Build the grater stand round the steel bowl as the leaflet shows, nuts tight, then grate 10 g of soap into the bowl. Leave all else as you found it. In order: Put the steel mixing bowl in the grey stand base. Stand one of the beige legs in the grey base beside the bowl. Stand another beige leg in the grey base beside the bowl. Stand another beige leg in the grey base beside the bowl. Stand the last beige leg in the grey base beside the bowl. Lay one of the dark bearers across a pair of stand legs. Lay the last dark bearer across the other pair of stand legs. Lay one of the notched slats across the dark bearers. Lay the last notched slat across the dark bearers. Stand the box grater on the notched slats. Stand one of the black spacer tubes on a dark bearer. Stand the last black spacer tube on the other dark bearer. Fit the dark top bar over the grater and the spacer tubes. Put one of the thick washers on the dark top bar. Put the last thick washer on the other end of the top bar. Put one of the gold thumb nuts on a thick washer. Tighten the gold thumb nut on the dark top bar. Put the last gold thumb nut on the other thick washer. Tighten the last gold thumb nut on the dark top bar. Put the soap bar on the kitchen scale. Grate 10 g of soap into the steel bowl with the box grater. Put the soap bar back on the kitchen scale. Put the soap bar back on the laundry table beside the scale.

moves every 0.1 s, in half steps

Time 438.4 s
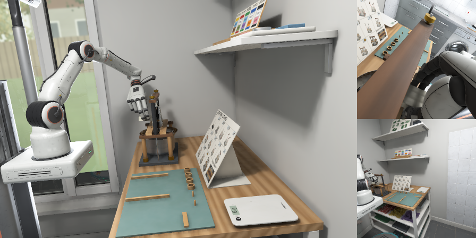C512 R448575635518598498501498400044t520535676i533599678m509600678r485561579l469559572e384483583

R507466496
R502578495
R504530500
R509414500
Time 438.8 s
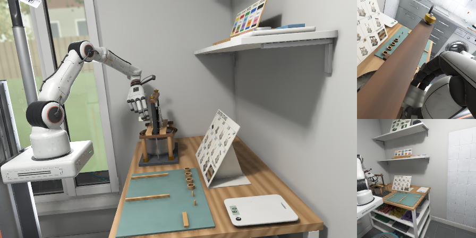C512 R448575635518598498501498400044t520535676i533599678m509600678r485561579l469559572e384483583

R507466496
R500580496
R504530500
R509416500
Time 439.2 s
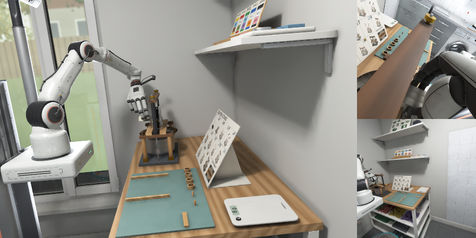C512 R448575635518598498501498400044t520535676i533599678m509600678r485561579l469559572e384483583

R507466496
R500580496
R503530498
R509414500
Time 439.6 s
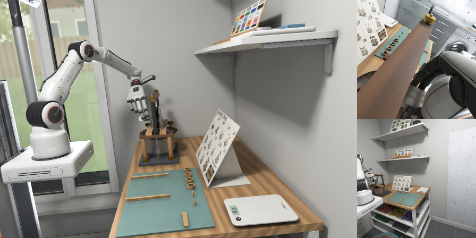C512 R448575635518598498501498400044t520535676i533599678m509600678r485561579l469559572e384483583

R507466496
R500592496
R499606498
R502542499
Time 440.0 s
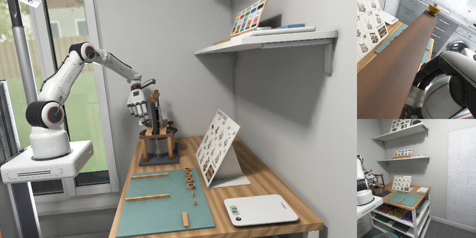C512 R447585635518598498501498400044t520535676i533599678m509600678r485561579l469559572e385485584

hold
hold
hold
R498486497
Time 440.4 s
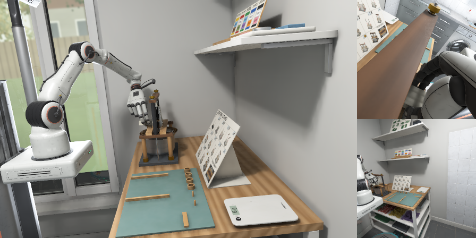C512 R447585635518598499501498400044t520535676i533599678m509600678r485561579l469559572e385484584

R494470497
R494440497
R495418498
R499416498
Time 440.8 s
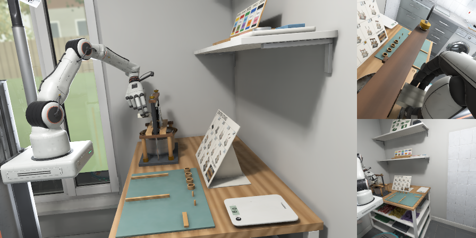C512 R447572635518598499502499400044t520535676i534599678m510600678r485561579l469559572e383481581

R502432499
R502460499
hold
hold
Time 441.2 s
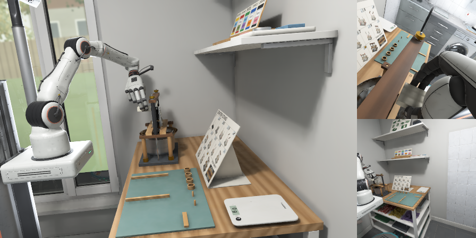C512 R447565635518598499502499400044t520535676i534599678m510600678r485561579l469559572e382479579

hold
R508498498
R516512496
R510578497
